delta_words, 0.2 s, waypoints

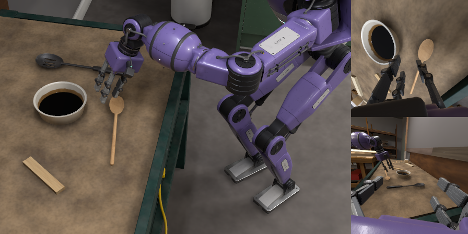R -158 1100 1859, -43 7 -90, -89 12 43, 128. L -166 1210 1364, -37 93 -8, 83 37 41, 40. Camera 1307, 2 69 72, 100 -3 0

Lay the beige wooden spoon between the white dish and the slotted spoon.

R right 0 L right 4 up 1 near 32 tipnear 5 cw 7 tipright 1
